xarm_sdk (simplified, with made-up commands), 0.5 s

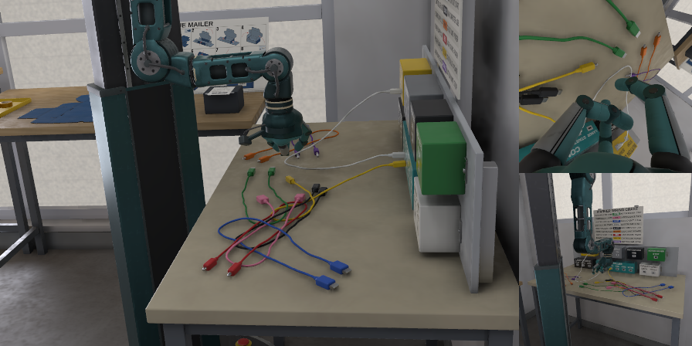R 153 240 82, -50 41 -76, -59 48 65, 37, tips 0 29 106, 22 13 152, -22 13 152. Base. Camera 1424 -544 554, -83 46 -33, 51 86 -7
arm.set_servo_cartesian([152.8, 239.7, 81.6, 139.7, 0.0, -128.9])
arm.set_gripper_position(215)
arm.move_thumb(0.0, 29.5, 106.4)
arm.move_index(22.2, 12.8, 152.2)
arm.move_middle(-22.5, 13.0, 152.0)
base.move(0.0, 0.0, 0.0)

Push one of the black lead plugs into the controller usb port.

arm.set_servo_cartesian([208.5, 243.3, 80.9, 140.0, 0.0, -130.3])
arm.set_gripper_position(213)
arm.move_thumb(0.0, 29.4, 106.7)
arm.move_index(21.9, 12.8, 151.4)
arm.move_middle(-22.6, 12.6, 152.0)
